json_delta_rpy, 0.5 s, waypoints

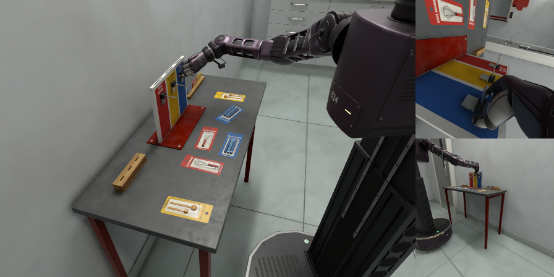R 468 -578 978, 80 -33 -51, 37 93 -1, 24, tips 14 14 104, 12 66 105, 5 36 62, -8 34 54, -18 33 49. Base. Camera 454 470 1459, -6 -78 -62, -100 9 -1

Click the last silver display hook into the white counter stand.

{"arm": {"position": {"x": -2.8, "y": -9.0, "z": 26.5}, "rotation": {"roll": 0.0, "pitch": -0.4, "yaw": 0.1}, "grip": 0.00, "thumb": {"thumb_x": -0.6, "thumb_y": 11.4, "thumb_z": -1.3}, "index": {"index_x": 1.2, "index_y": -11.5, "index_z": -0.9}, "middle": {"middle_x": 0.0, "middle_y": 0.0, "middle_z": -4.7}, "ring": {"ring_x": 0.1, "ring_y": 0.2, "ring_z": -3.4}, "little": {"little_x": 0.8, "little_y": 0.3, "little_z": -3.0}}}
